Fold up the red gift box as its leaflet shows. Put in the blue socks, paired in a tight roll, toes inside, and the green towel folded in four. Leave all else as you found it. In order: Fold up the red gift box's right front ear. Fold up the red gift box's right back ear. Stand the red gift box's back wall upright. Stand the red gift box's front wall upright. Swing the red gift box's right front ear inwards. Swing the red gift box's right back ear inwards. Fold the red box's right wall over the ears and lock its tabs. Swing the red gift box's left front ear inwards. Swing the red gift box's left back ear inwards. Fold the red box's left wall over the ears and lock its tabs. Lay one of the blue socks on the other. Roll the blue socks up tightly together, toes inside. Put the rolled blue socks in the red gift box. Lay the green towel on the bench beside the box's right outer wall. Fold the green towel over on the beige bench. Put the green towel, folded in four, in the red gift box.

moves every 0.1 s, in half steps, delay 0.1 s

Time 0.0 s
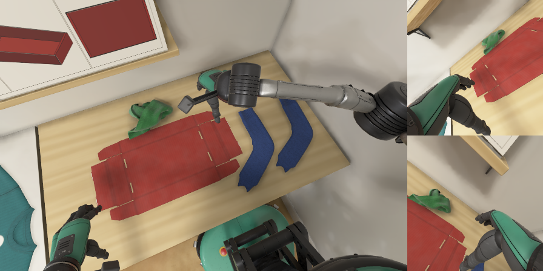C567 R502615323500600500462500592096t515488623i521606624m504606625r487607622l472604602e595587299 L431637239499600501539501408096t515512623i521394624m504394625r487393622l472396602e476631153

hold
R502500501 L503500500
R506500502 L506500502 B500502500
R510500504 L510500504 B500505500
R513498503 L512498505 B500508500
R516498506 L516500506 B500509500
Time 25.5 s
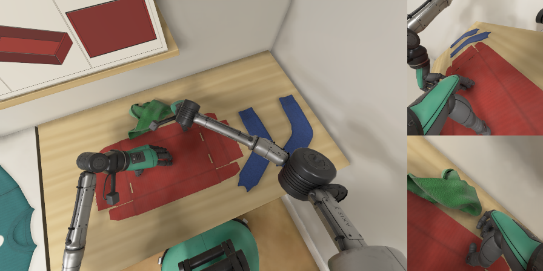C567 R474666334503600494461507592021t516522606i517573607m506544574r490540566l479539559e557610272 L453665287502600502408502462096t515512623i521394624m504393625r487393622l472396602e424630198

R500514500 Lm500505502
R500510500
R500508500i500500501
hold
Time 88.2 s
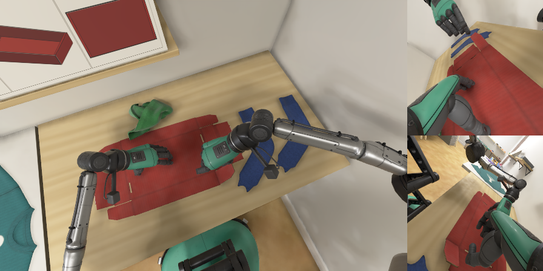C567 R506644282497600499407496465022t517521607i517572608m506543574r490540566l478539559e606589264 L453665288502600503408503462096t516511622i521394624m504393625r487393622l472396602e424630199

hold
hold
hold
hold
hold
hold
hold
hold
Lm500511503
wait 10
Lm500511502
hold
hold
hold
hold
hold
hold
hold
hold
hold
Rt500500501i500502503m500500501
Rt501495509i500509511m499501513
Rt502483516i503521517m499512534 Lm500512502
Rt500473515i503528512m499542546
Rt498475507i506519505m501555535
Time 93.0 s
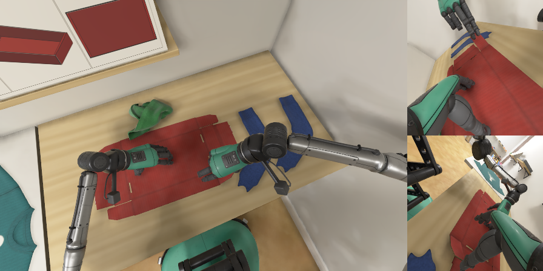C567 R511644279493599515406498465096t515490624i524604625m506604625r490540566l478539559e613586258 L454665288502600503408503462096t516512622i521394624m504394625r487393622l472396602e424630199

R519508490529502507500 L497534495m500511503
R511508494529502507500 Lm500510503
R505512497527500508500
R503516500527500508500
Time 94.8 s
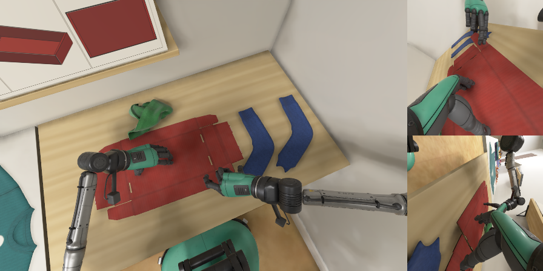C567 R514654279478574563406500467096t515490624i524604625m506604625r490540566l478539559e623585246 L454665288502600503408503462096t516512622i521394624m504394625r487393622l472396602e424630199

R493500502500500500500t500506500i500496500m500495500
R492500501t500504500i500497500m500495500
R492500501t500504500i500497500m500495500
R492498501t500504500i500496500m500495500
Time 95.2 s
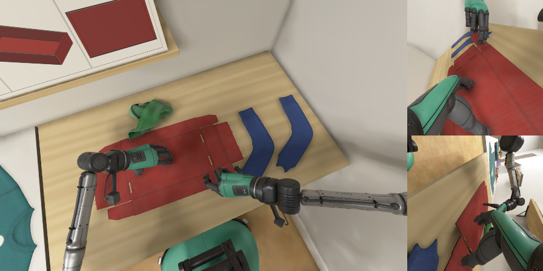C567 R513654279478574563406500467084t515497625i524597626m506596625r490540566l478539559e623585246 L454665288502600503408503462096t516511622i521394624m504394626r487393622l472396602e424630199

R490498502t500504500m500495500
R490500502t500504500i500497500m500495500 Lm500507502
R490500502t500504500i500497500m500495500
R493500502t500504500i500497500m500495500
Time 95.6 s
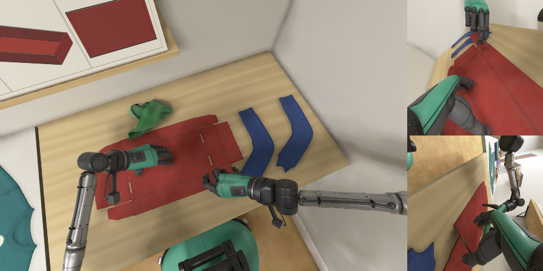C567 R511653278478574563406500467074t515502625i524593626m506590625r490540566l478539559e622586247 L454665288502600503408503461096t516511622i521394624m504394625r487393622l472396602e424630199

R492498501t500504500i500497500m500495500
R492498501t500504500i500497500m501495500
R490500502t500504500i500497500m501495500
R490500502t500504500i500497500m500495500
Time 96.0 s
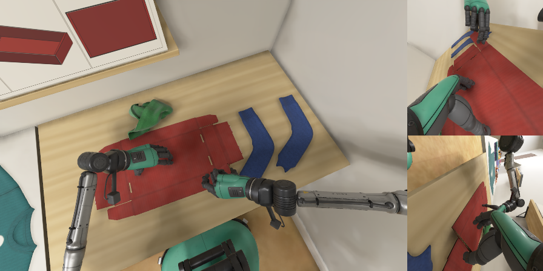C567 R510653278478574563406500467065t515507625i524589626m506584625r490540566l478539559e621587248 L454665288502600503408503461096t516511622i521394624m504394625r487393622l472396602e424630199

R493500502t500504500i500497500m500495500
R496500502t500504500i500497500m500495500
Rt500504500i500497500m500495500
R497502503t500504500i500496500m500495500
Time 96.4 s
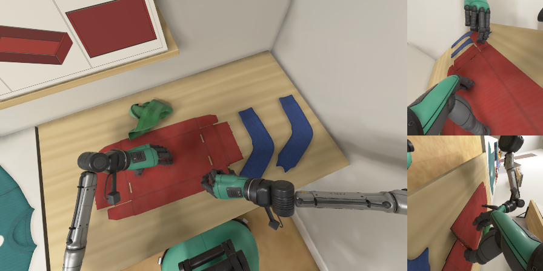C567 R509652277478574563406500467056t515511625i523585626m506578625r490540566l478539559e621588248 L454665288502600503408503461096t516511622i521394624m504394625r487393622l472396602e424630199

Rt500504500m500495500
Rt500504500i500496500m500495500 Lm499506503
Rt500504500i500496500m500495500
Rt500504500i500495500m500495500
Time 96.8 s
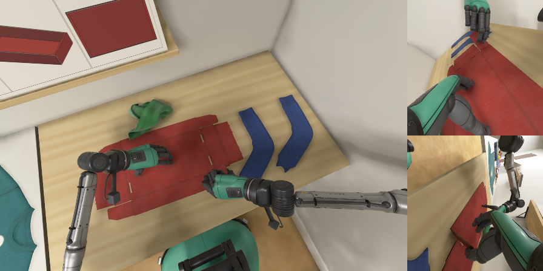C567 R509653277478574563406500467046t515515625i523581626m506571625r490540566l478539559e620588249 L454665288502600503408503462096t516511622i521394624m504394625r487393622l472396602e424630199

Rt500504500i500495500m500495500
Rt500505500i500494500m500495500 Lm500506502
Rt500505500i500494500m500495500
Rt500505500i500494500m500495500
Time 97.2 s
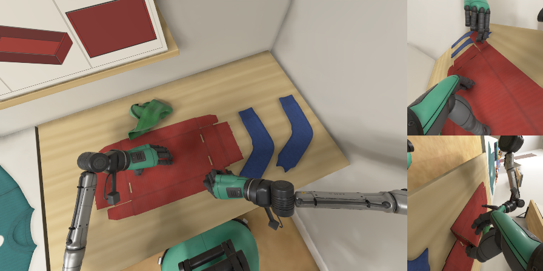C567 R509653277478574563406500467035t515519625i523574626m506565625r490540566l478539559e620588249 L454665288502600503408503462096t515511622i521394624m504394625r487393622l472396602e424630199

Rt500505500i500494500m500495500
Rt500506500i500493500m500495500
Rt500506500i500493500m500495500
Rt500506500i500493500m500494500
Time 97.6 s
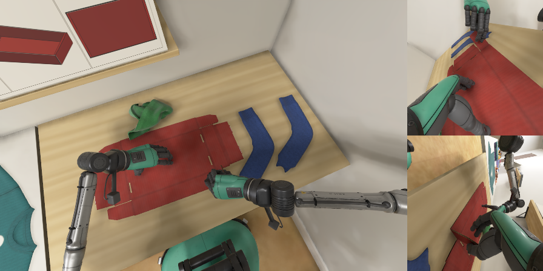C567 R509653277478574563406500467022t515525625i523566626m506559626r490540566l478539559e621588249 L454665288502600503408503462096t516511622i521394624m504394625r487393622l472396602e424630199

Rt500506500i500493500m500494500
Rt500506500i500493500m500494500
Rt500507499i500493499
Rt500507499i500493499
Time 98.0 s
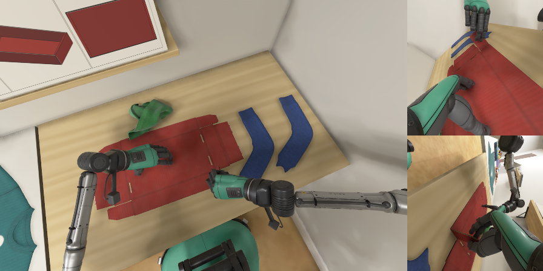C567 R509653277478574563406500467008t515532625i524558626m506552626r490540566l478539559e621588249 L454665288502600503408503462096t516511622i521394624m504394625r487393622l472396602e424630199

Rt500503499i500497499m500499499
Rt501512496i499495498m499494497r500500499l501500499
Rt503524490i497490495m498488493r500500497l501500497 Lm500505502
Rt505533483i497486493m498483489
